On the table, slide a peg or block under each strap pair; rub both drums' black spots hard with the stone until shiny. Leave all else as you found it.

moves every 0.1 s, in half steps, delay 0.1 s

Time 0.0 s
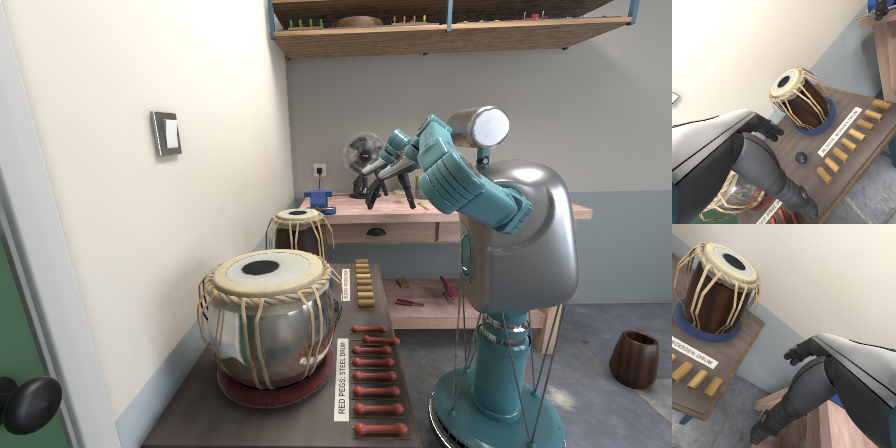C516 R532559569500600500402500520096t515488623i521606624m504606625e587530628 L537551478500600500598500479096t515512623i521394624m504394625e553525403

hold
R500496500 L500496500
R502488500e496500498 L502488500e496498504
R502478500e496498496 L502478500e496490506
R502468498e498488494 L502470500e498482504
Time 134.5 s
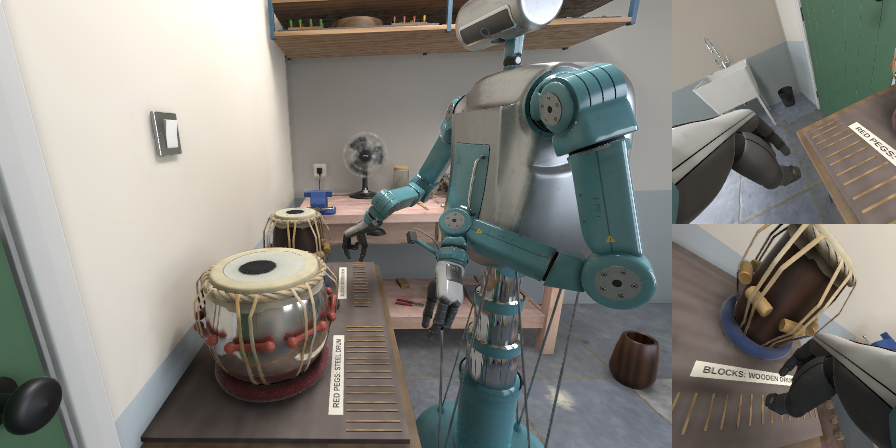C516 R510604506500600500416500554019t515523624i516571625m506544574e576552551 L543597390466594499496500600011t515471625i515435626m506456574e616562373

B517555522
B516551522
B514543519
B511532513
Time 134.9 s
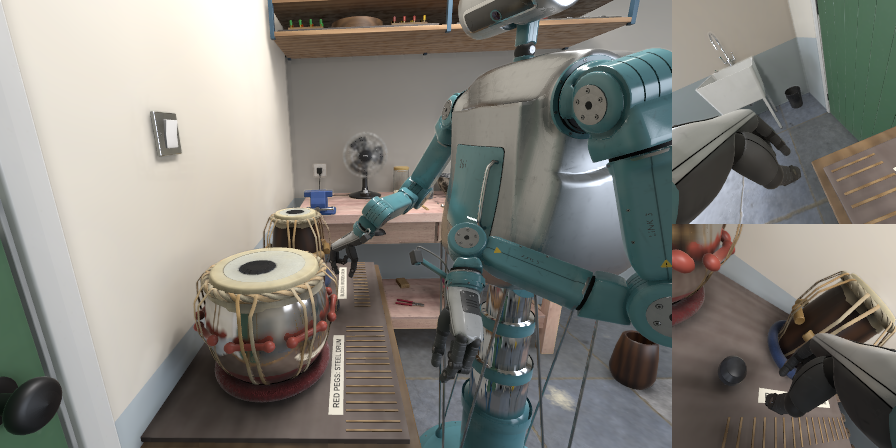C516 R501603476500600500413500549019t515523624i516571625m506544574e564552525 L542598363466594497490500599011t515471625i515435626m506456574e615562351

R500500504 B506518507
hold
hold
hold
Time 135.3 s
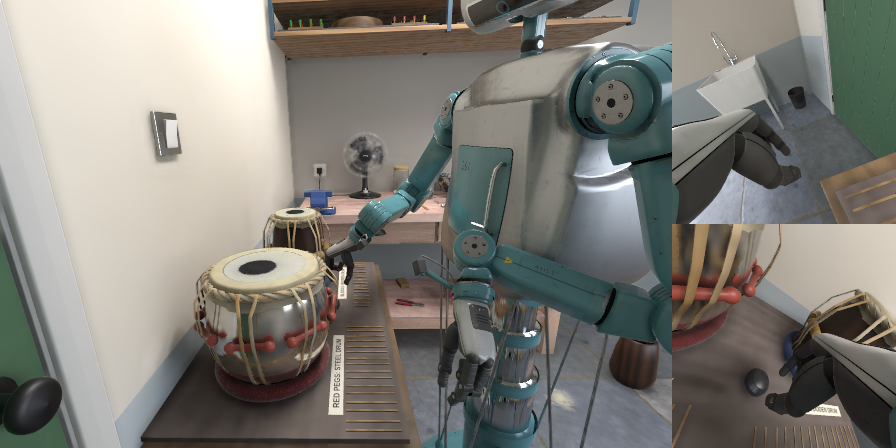C516 R499603470500600500412500548019t515523624i516571625m506544574e561552520 L541597357466594496488500599011t515471625i515435626m506456574e615562346

hold
hold
hold
hold
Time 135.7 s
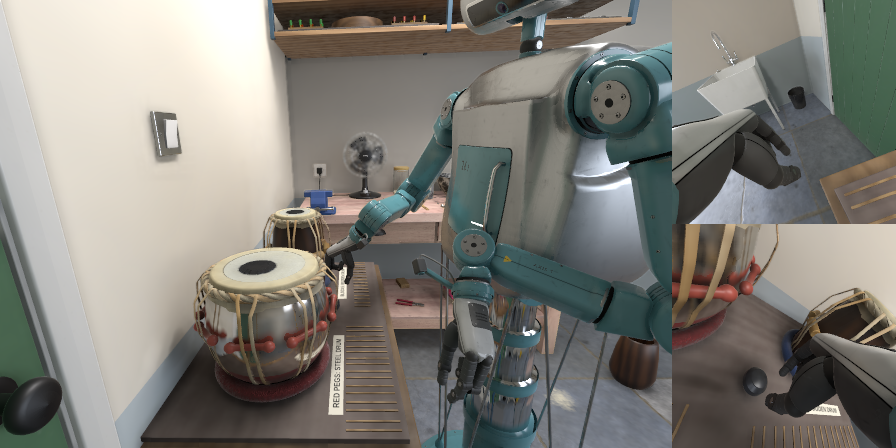C516 R499603470500600500412500548019t515523624i516571625m506544574e562552520 L541597358466594496488500599011t515471625i515435626m506456574e615562347

hold
Rt500497501i500504502m500500504
Rt500487502i501515502m499502519
Rt500475501i501526501m498522541
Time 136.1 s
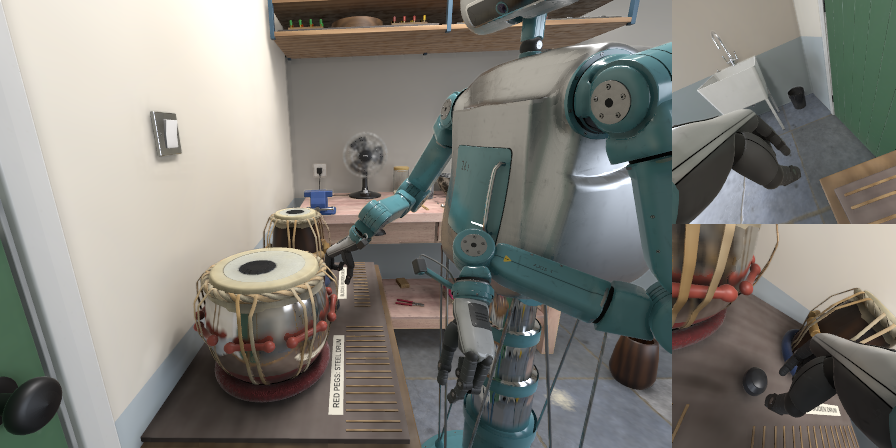C516 R499603470500600500412500548022t515521625i516574626m506543577e562552520 L541597358466594496488500599011t515471625i515435626m506456574e615562347

Rt500470498i502525498m497547545
Rt500477497i505519497m499551529
Rm500535510
Rm501522500
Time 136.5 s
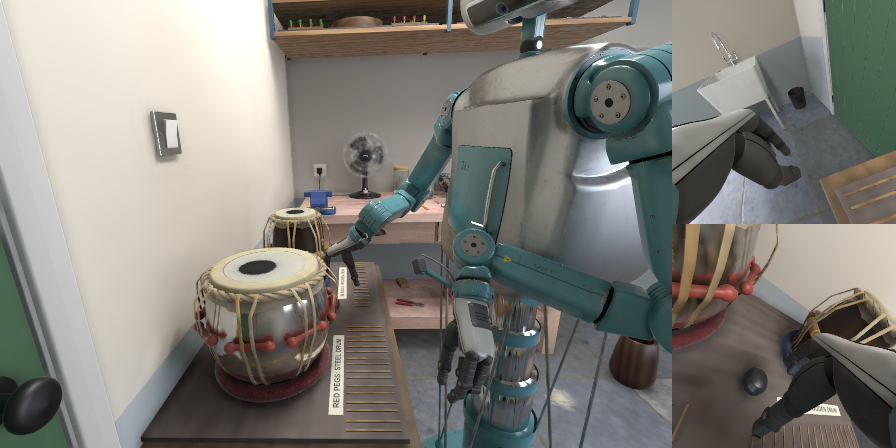C516 R499603470500600500412500548095t515489623i520602625m504595626e562552520 L541597358466594496488500599011t515471625i515435626m506456574e615562347

hold
hold
hold
hold
R481514499t500509501i500497500m500496500
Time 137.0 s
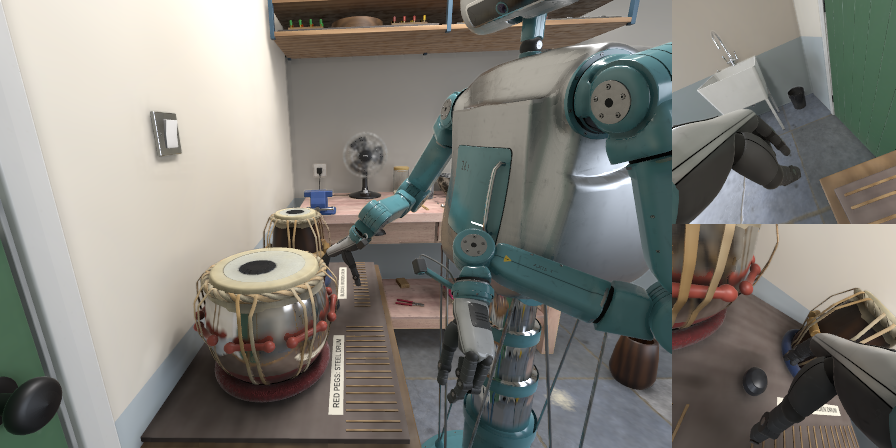C516 R499603470500600500412500548096t515488623i521604625m504606625e562552520 L541597358466594496488500599011t515471625i515435626m506456574e615562347

R465532497t500514501i500492500m500491500
R462548498t500515501i500490500m500488500
R471556497t500507500i500492499m500488500
R483558500t500503500i500502499m500499500
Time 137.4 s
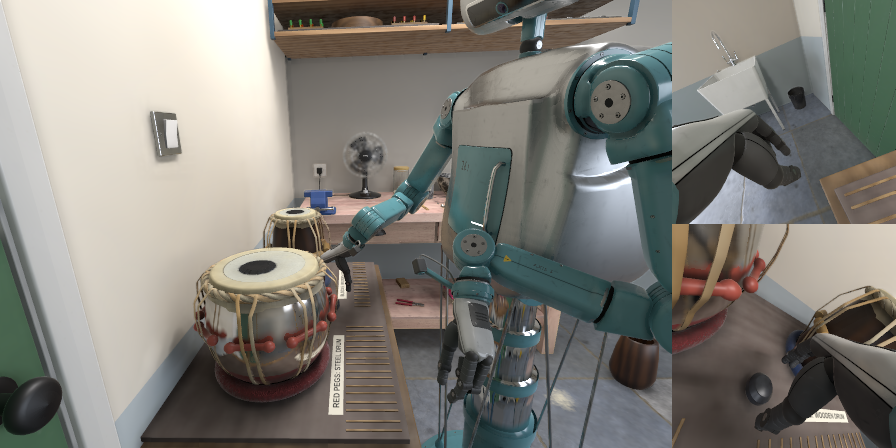C516 R494609470500600500412500548081t515501624i521595626m505598625e560553517 L541597358466594496488500599011t515471625i515435626m506456574e615562347

R494554500t500513500i500495501m500497500
R500544500t500502500i500497500m500497500
R501530498t500506500i500496500m500497500
R500516500t500496500i500498499m500497500
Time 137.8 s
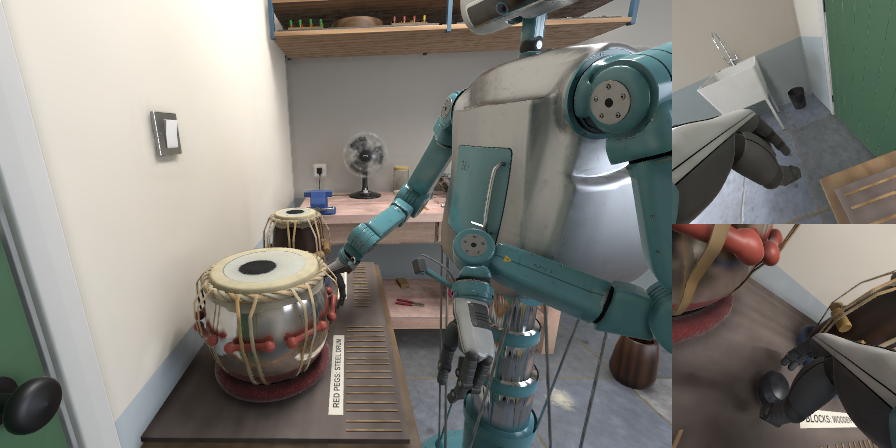C516 R491621470500600500412500548066t515509624i521589626m505591625e560556513 L541597358466594496488500599011t515471625i515435626m506456574e615562347

Ri500499500
Rt500496500
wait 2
Rt500503500i500498500m500497500
Rt500505500i500496500m500495500
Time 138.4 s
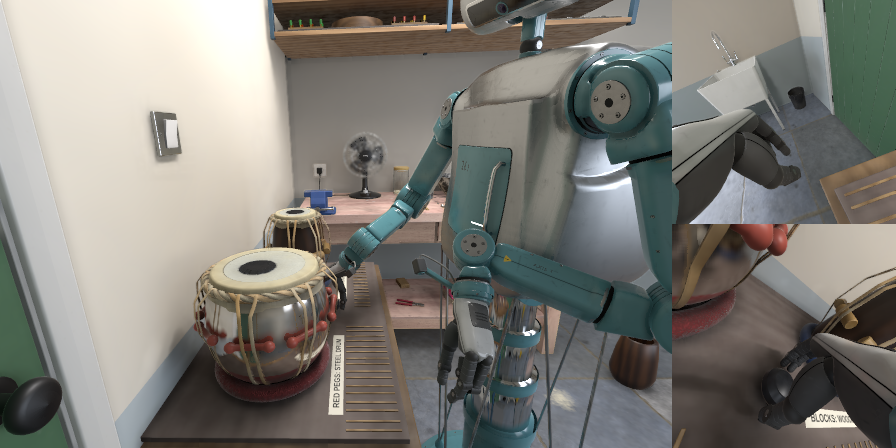C516 R491622470500600500412500548067t515506624i521588626m505588625e560556512 L541597358466594496488500599011t515471625i515435626m506456574e615562347

Rt500505500i500496500m500495500
Rt500505500i500496500m500495500
Rt500504500i500496500m499495500
Rt500504500i500496500m499495500
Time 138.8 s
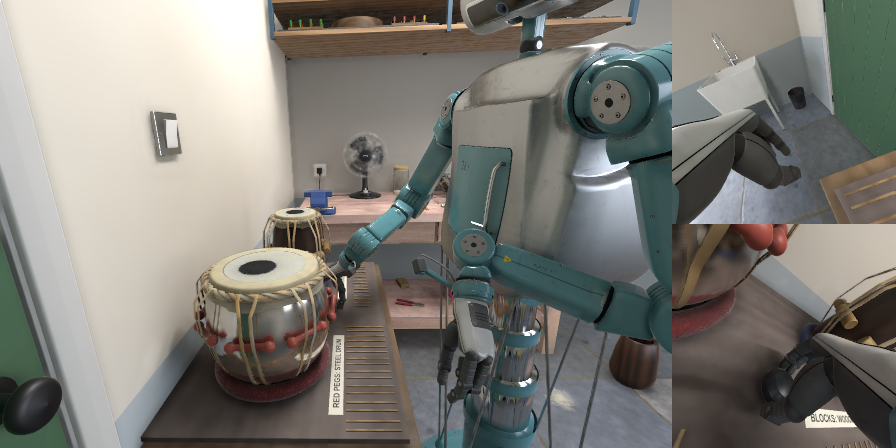C516 R491622470500600500412500548056t515512624i521583626m505582625e560556512 L541597358466594496488500599011t515471625i515435626m506456574e615562347

Rt500504500i500495500m500495500
Rt500504500i500495500m500495500
Rt500504500i500495500m500495500
Rt500499500i500495500m500495500
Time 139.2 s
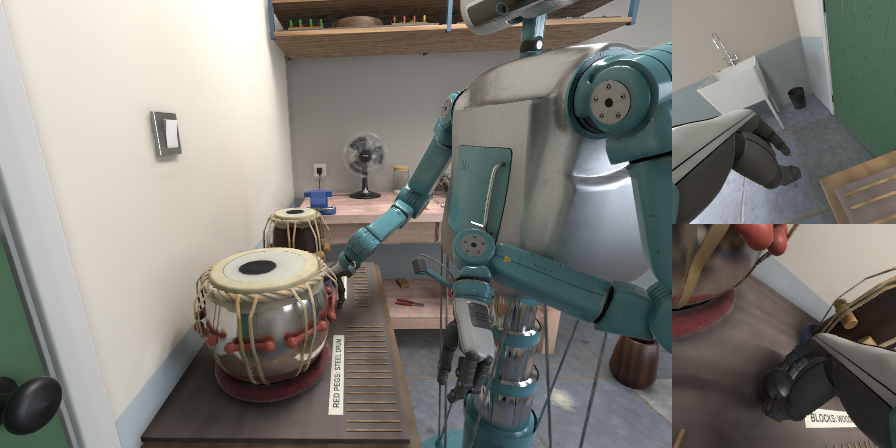C516 R491622470500600500412500548046t515516624i521577626m504576625e560556512 L541597358466594496488500599011t515471625i515435626m506456574e615562347

Rt500506499i500495499m500498499
Rt501523495i500486497m500494498
Rt503538489i500478494m500490497
Rt504541486i499475493m501487496
R500494500t504541486i499473492m501485496
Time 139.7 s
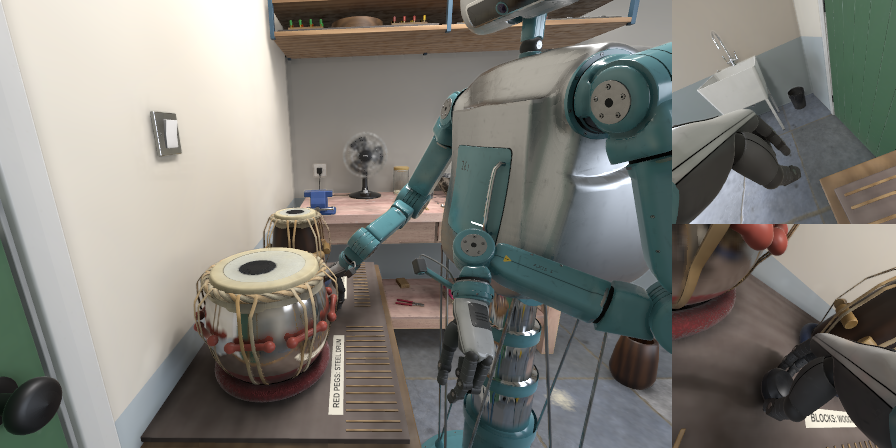C516 R491622470500600500412500548042t515518624i521575625m504575625e560556512 L541597358466594496488500599011t515471625i515435626m506456574e615562347

R499468502500498500500e492490514
R497436503500496500500e488482525
R496406505500494500500m500485495e485478533
R495390507500494500500e484476535
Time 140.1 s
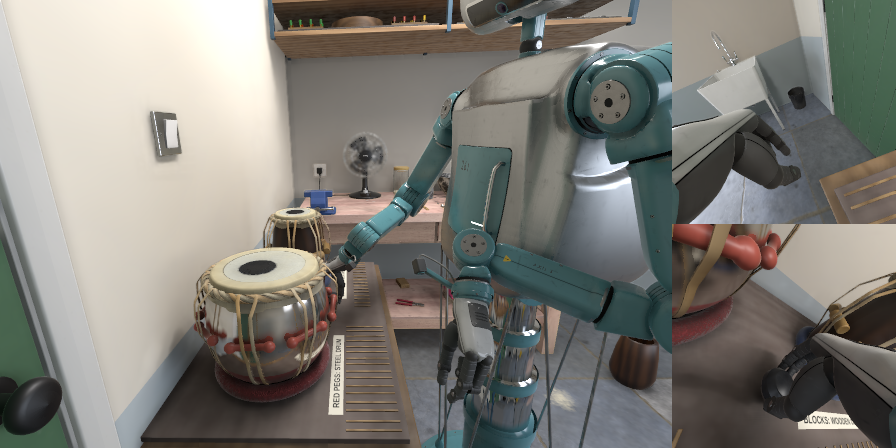C516 R491614470500600500411500546042t515518624i521575625m504574625e558553517 L541597358466594496488500599011t515471625i515435626m506456574e615562347

R491384512500494500500e478470534
R488384519500494500500e476466534
R485388527500492500500e474462533
R481390531500490500500e474460535
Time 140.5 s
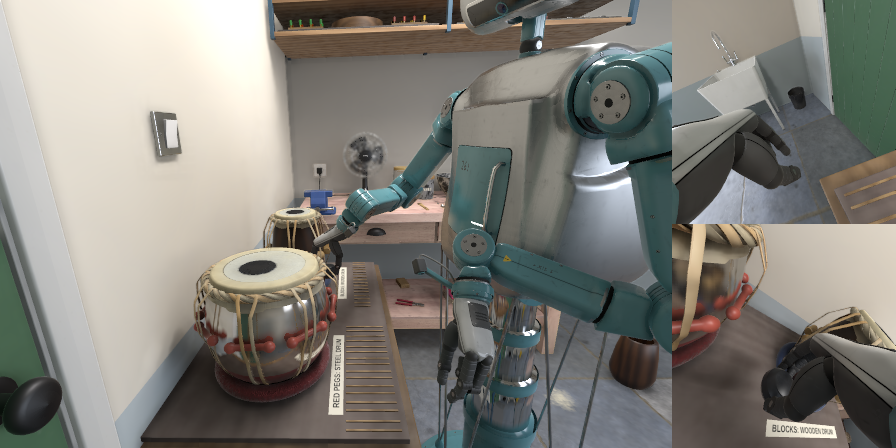C516 R489590473500600500409500542042t515518624i521575625m504574625e554546524 L541597358466594496488500599011t515471625i515435626m506456574e615562347

R477394538500490500500t505541485e474456535
R472398545501490498500e477452536
R468404554501490498500e480446540
R463410563500490500500e488444542
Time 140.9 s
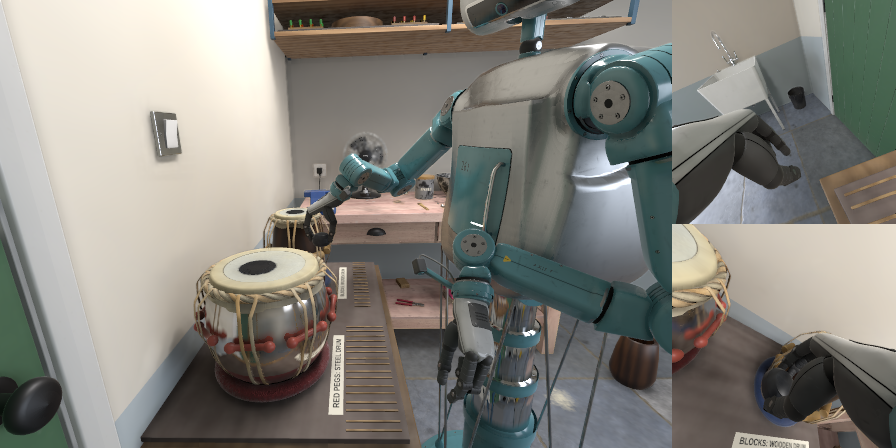C516 R485571480500600500407500536042t515518624i521575625m504574625e550539530 L541597358466594496488500599011t515471625i515435626m506456574e615563347

R457422571500488500500e496444544
R453432578500488500500e503444542
R449448588502486501500
R447462593501486503500
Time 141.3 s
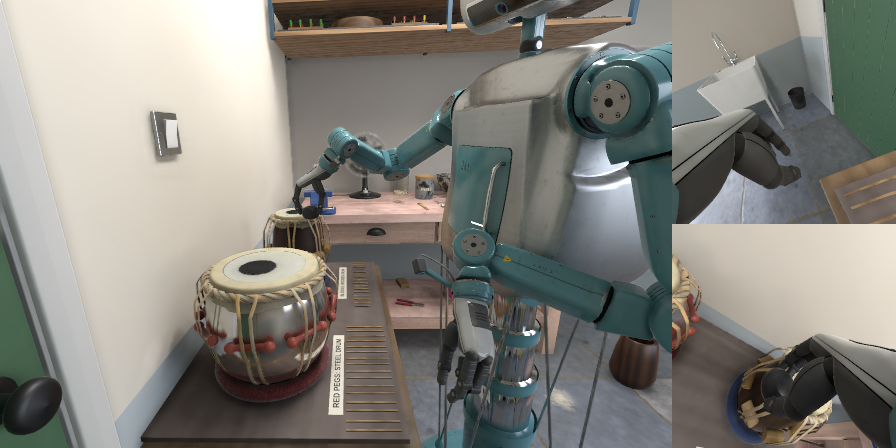C516 R476554497501600500404501527042t515518624i521575625m504574625e550525541 L541597358466594496488500599011t515471625i515435626m506456574e615562347

R446484597499484502500
R447504593500482500500
R458524576500482500500
R469534552501486503500
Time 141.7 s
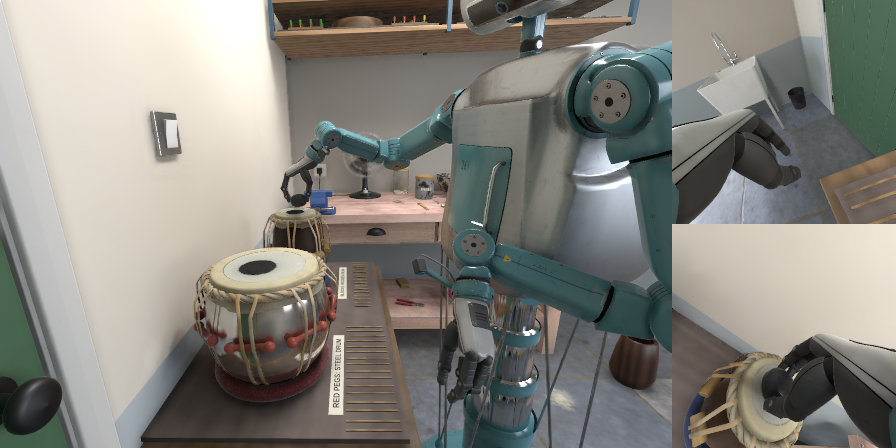C516 R464552516501600500401501515042t515518624i521575625m504574625e552520545 L541597358466594496488500599011t515471625i515435626m506456574e615562347

R485526528501492503500
hold
hold
hold
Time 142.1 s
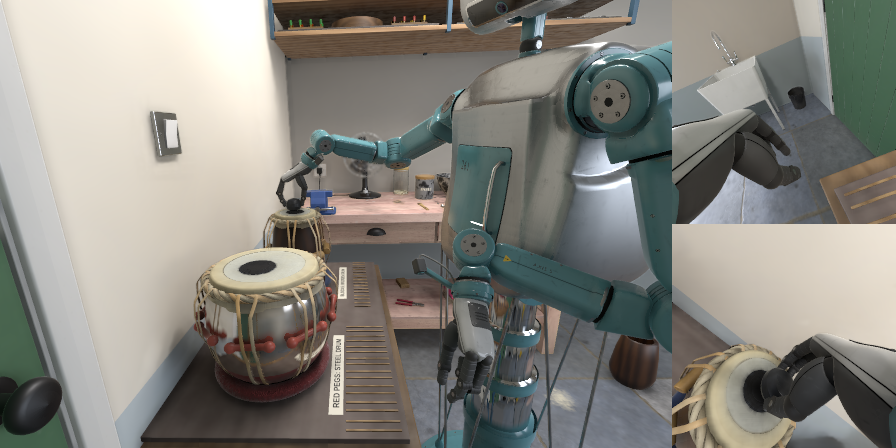C516 R461556522499600500400499510042t515518624i521575625m504574625e553520545 L541597358466594496488500599011t515471625i515435626m506456574e615562347

hold
R498500495
R485504477501500498500
R479508460
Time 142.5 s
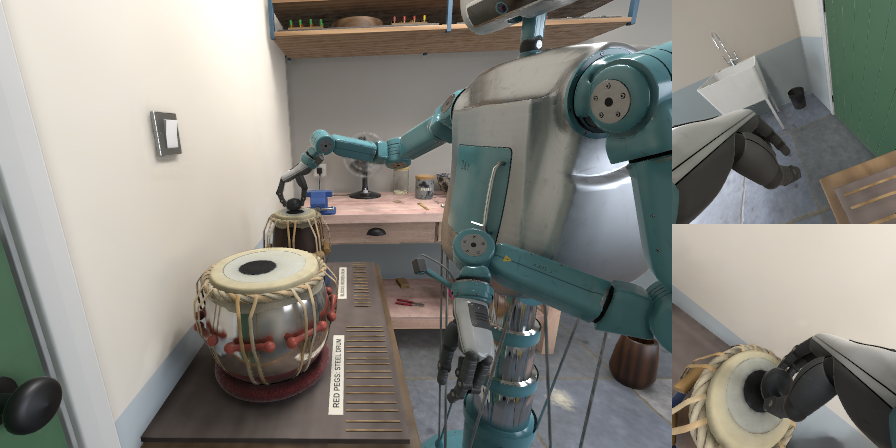C516 R461557521500600500400500510042t515518624i521575625m504574625e552521544 L541597358466594496488500599011t515471625i515435626m506456574e615562347

R520512459
R565512480t506541485
R553514535
R504516574
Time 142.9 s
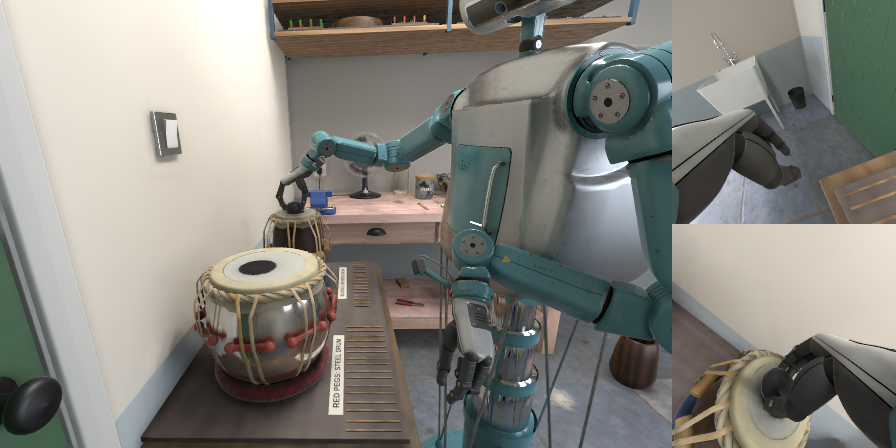C516 R465558515499600501400499510042t515518624i521575625m504574625e554522545 L541597358466594496488500599011t515471625i515435626m506456574e615562347

R448518546
R424518486
R471518435
R536518428501498498500
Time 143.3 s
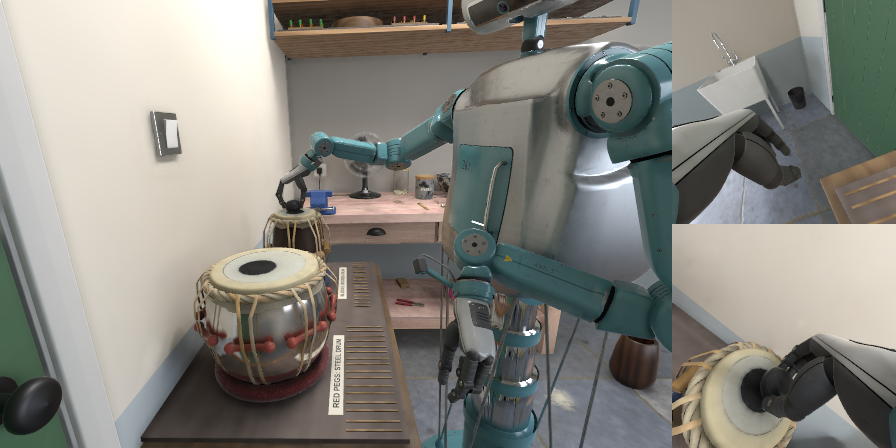C516 R457558520500600500400500510042t517518624i521575625m504574625e549523541 L542597358466594496488500599011t515471625i515435626m506456574e615562347

R573520488
R563518554
R498518572t502541486i499472492
R436518544
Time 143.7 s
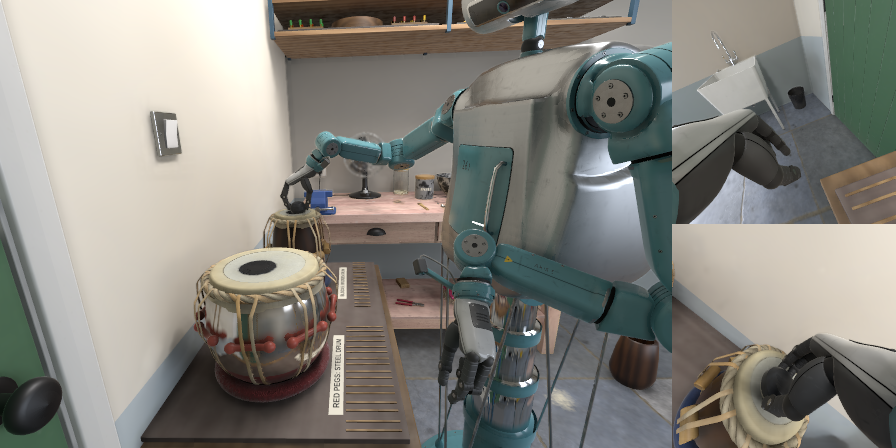C516 R467558520499600500400499509042t518518624i521575625m504574625e557519548 L542597358466594496488500599011t515471625i515435626m506456574e615562347

R434520477
R477520425
R544518442
R581518495
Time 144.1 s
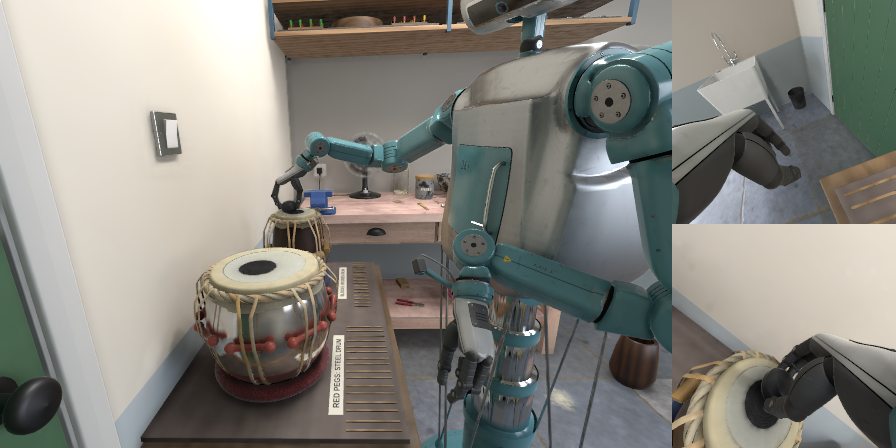C516 R459558515499600500400499509042t514518624i522575625m504574625e551524542 L541597358466594496488500599011t515471625i515435626m506456574e615562347

R547518555
R488518577
R440520533
R432520465
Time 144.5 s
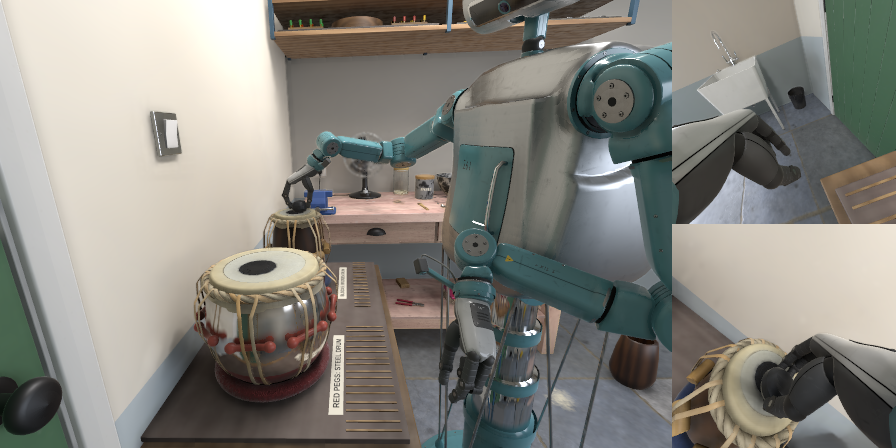C516 R463558524499600500400499509042t515518624i522575625m504574625e554521545 L542597358466594496488500599011t515471625i515435626m506456574e615562347

R489520429
R553520441
R574520507
R548520566t507541486
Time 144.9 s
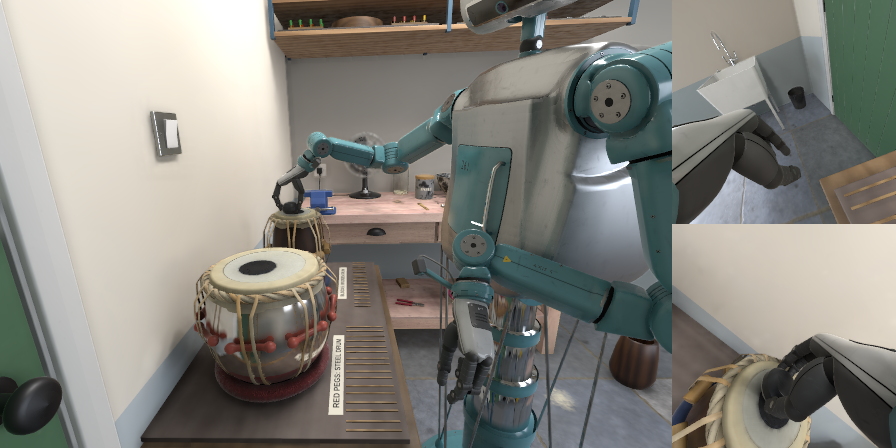C516 R464558514499600500400499509042t514518624i522575625m504574625e555522545 L541597358466594496488500599011t515471625i515435626m506456574e615562347

R480520567
R429520528
R444520461
R496520421
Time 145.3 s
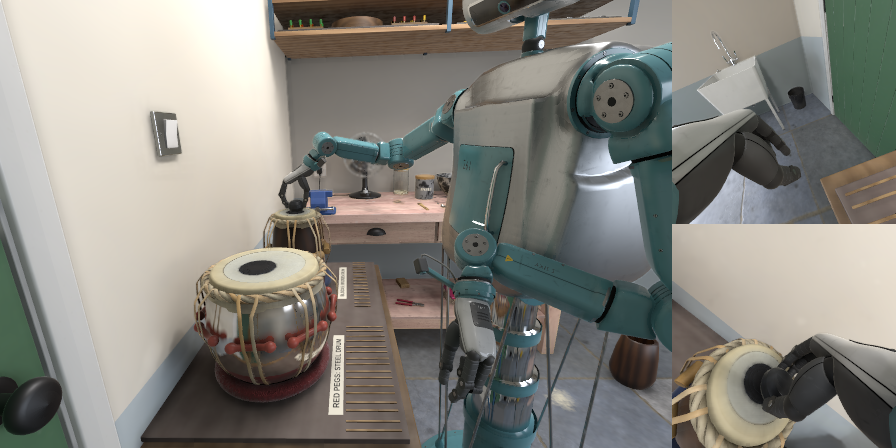C516 R461558523500600500400500509042t516517624i522574625m504573625e553522544 L542597358466594496488500599011t515471625i515435626m506456574e615562347

R557520453
R580520516
R533520564
R468520571
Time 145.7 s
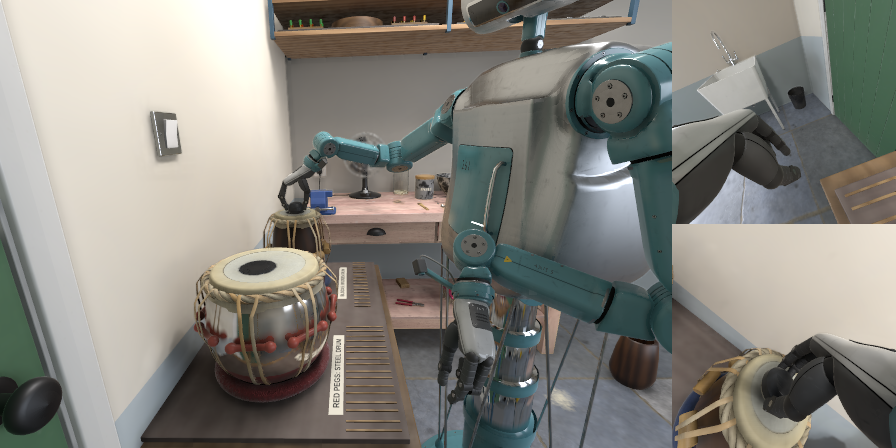C516 R467558517499600500400499509042t516518624i522575625m504574625e557521547 L542597358466594496488500599011t515471625i515435626m506456574e615562347

R432520515
R443520448
R508520428
R569520456
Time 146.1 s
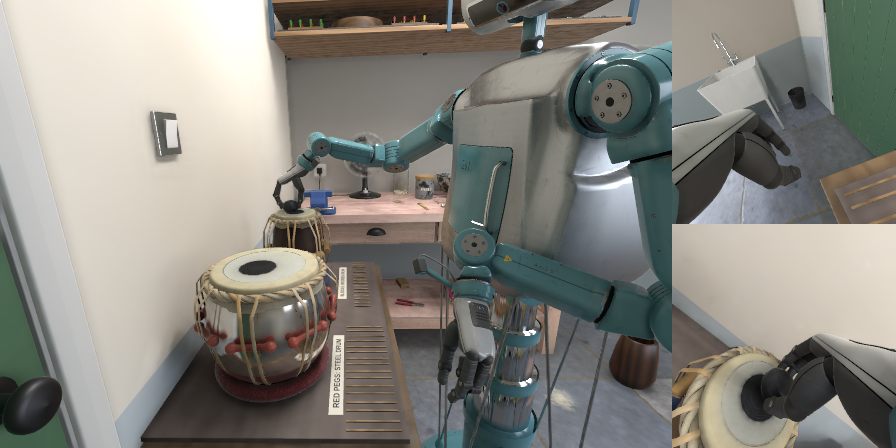C516 R457558517500600500400500509042t514518624i522574625m504574625e549524541 L541597358466594496488500599011t515471625i515435626m506456574e615562347

R570520525
R529520575
R462520560
R424520507
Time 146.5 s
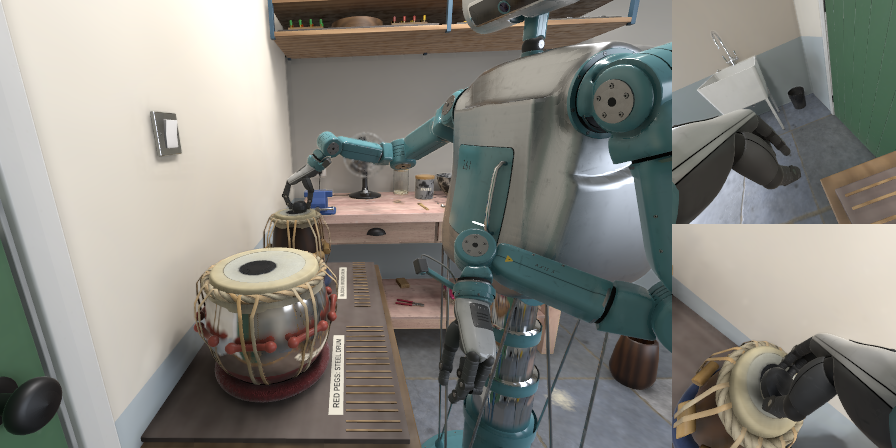C516 R466558523499600500400499509042t517517624i522574625m504573625e556521546 L542597358466594496488500599011t515471625i515435626m506456574e615562347

R457520445
R518520421
R565520469
R574520537
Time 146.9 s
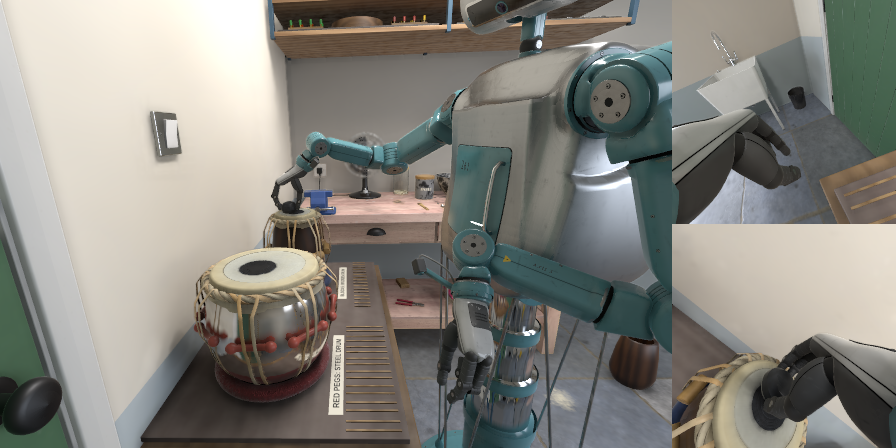C516 R461558513499600500400499509041t515518624i522575625m503574625e552524543 L541597358466594496488500599011t515471625i515435626m506456574e615562347

R516520570
R453520567
R446520541
hold
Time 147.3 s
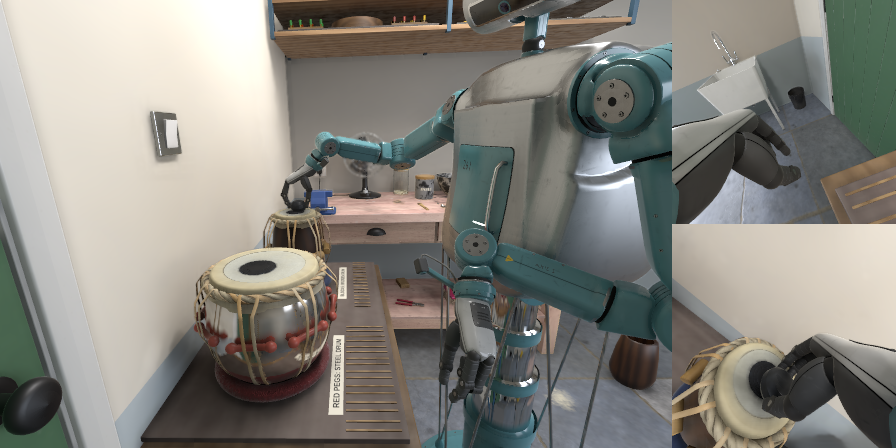C516 R463558524499600500400499509042t517517624i522574625m504573625e555521546 L542597358466594496488500599011t515471625i515435626m506456574e615562347

R499520504
hold
hold
R493520478
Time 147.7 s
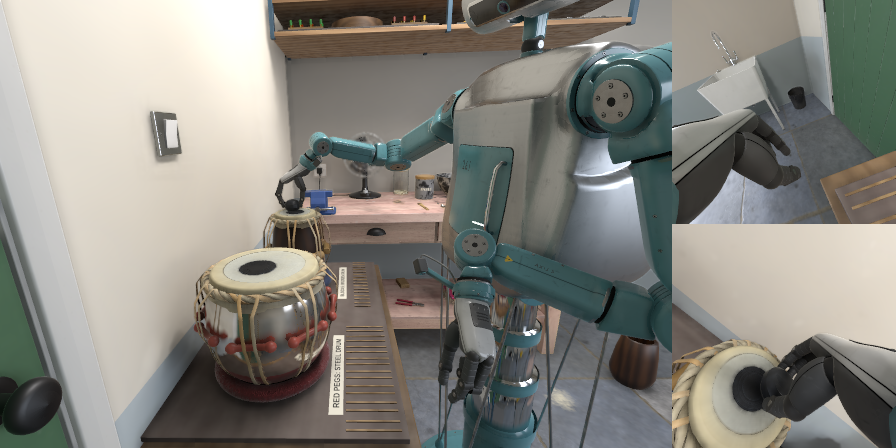C516 R460558526499600500400499509042t517517624i522574625m504573625e553522544 L542597358466594496488500599011t515471625i515435626m506456574e615562347

R482520435
R504520418
R559520446
R574520507
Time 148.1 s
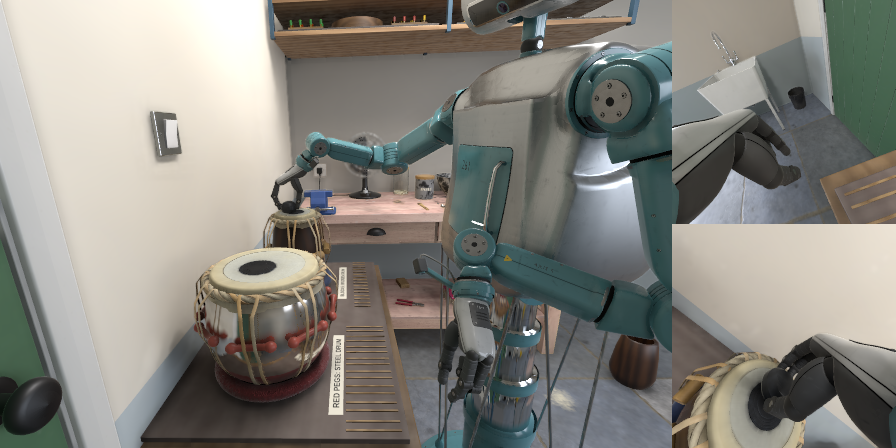C516 R458558516499600500400499509042t515518624i522575625m503574625e549525541 L541597358466594496488500599011t515471625i515435626m506456574e615562347

R538520568
R478520569
R429520518
R444520457
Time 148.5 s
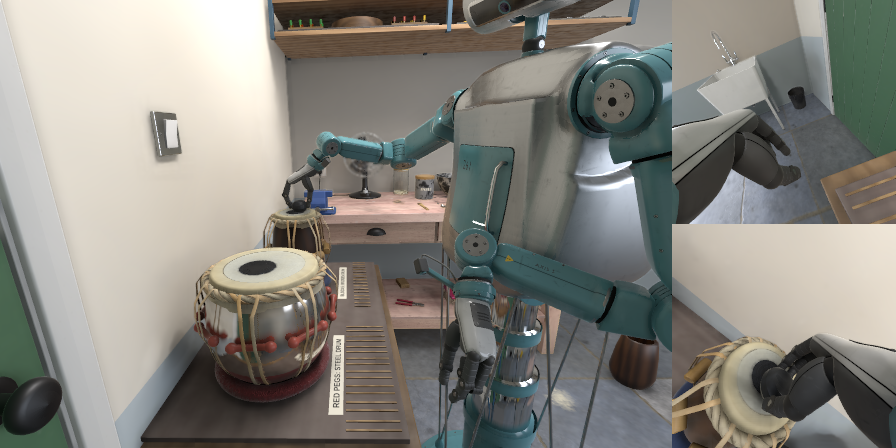C516 R465558523499600500400499509042t517517624i522574625m504573625e556521546 L542597358466594496488500599011t515471625i515435626m506456574e615562347

R506520423
R558520454
R576520525
R534518569
